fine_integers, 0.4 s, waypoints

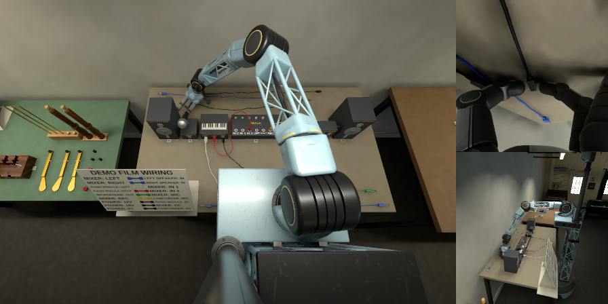R 767 428 5, 16 31 -94, -81 58 5, 22, tips 0 -24 156, 30 125 157, 0 22 160, -30 125 157. Base. Head 0 69. Camera -5 203 1113, 36 0 -93, 0 -100 0
76711,42770,487,-12934,25312,2933,2227,0,-2355,15644,3034,12465,15708,0,2202,16012,-3034,12451,15719,0,0,0,1,12001

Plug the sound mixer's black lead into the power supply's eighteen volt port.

76563,42842,123,-12926,25343,3028,973,0,-1955,15758,3034,12427,15730,0,1355,16014,-3034,12416,15749,-3,-1,1,4,11980
